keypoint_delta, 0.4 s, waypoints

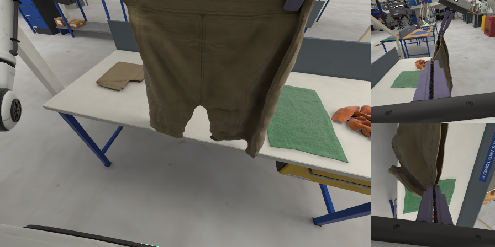R 187 53 332, 18 87 47, 23 -50 84, 3. L -132 52 419, 98 14 -12, -12 0 -99, 4. Base. Head 9 49. Camera 1366, 0 75 66, 100 0 0

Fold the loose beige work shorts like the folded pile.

R500500500501497503499501496 L500500500500499504499499495 B500500500
